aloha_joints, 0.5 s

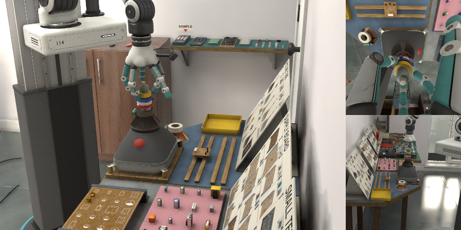R joints -11 24 124 0 32 112, 483 85 249, 0 0 -100, -19 -98 0, 51, tips 0 -34 146, 112 -36 129, 20 27 146, -20 27 147, -109 -36 133. Torso joints 809. Base. Camera 1675 -618 710, -77 52 -37, 57 82 -2
[-0.197, 0.419, 2.156, -0.002, 0.565, 1.963, 0.32, 0.000, -0.034, 0.146, 0.112, -0.036, 0.129, 0.020, 0.027, 0.146, -0.020, 0.027, 0.147, -0.109, -0.036, 0.133, 0.809, 0.000, 0.000, 0.000]

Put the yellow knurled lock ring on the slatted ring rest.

[-0.196, 0.416, 2.161, -0.003, 0.560, 2.903, 0.27, 0.000, -0.030, 0.146, 0.112, -0.036, 0.130, 0.017, 0.023, 0.146, -0.017, 0.023, 0.147, -0.113, -0.037, 0.129, 0.809, 0.000, 0.000, 0.000]
